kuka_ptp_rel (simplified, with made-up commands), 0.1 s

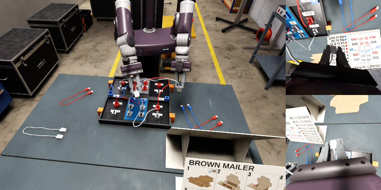R joints 2 -3 55 83 -134 -10 -43, 556 -183 285, 63 9 -77, 0 -99 -12, 23. L joints -19 -4 62 80 -15 12 1, 500 51 235, 49 -11 -86, 49 86 17, 23. Torso joints 771. Base. Camera 1162 -256 837, -71 12 -69, 17 99 0

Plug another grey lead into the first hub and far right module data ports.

R: PTP_REL {A1 3.02, A2 0.48, A3 -2.01, A4 0.70, A5 -6.12, A6 -3.40, A7 5.91}
R: GRIP(0.4)
L: PTP_REL {A1 -0.94, A2 5.13, A3 -7.14, A4 3.78, A5 10.71, A6 -6.53, A7 -10.99}
L: GRIP(13.1)
